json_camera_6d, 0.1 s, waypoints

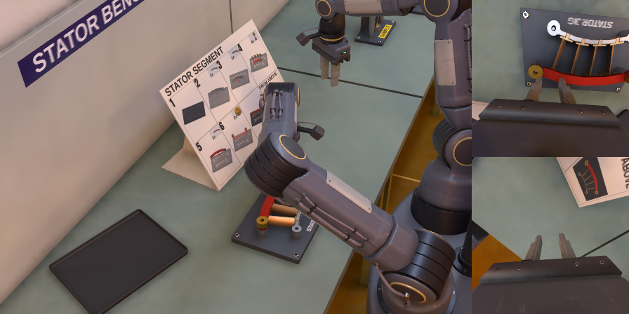R 259 -219 1637, 6 77 64, -48 -54 69, 34. L 116 38 1468, 6 77 63, -46 58 -67, 33. Base. Camera 1039, -6 -77 -64
{"right": {"position": [0.259, -0.219, 1.637], "rotation": [-0.875, 0.350, -0.335, -0.480, -0.535, 0.695], "gripper": 0.034}, "left": {"position": [0.116, 0.038, 1.468], "rotation": [0.886, 0.250, -0.390, -0.459, 0.583, -0.670], "gripper": 0.033}, "base": [0.000, 0.000, 0.000]}

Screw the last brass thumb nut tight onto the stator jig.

{"right": {"position": [0.260, -0.219, 1.637], "rotation": [-0.872, 0.349, -0.343, -0.486, -0.532, 0.693], "gripper": 0.034}, "left": {"position": [0.131, 0.029, 1.477], "rotation": [0.886, 0.253, -0.389, -0.460, 0.588, -0.665], "gripper": 0.034}, "base": [0.000, 0.000, 0.000]}
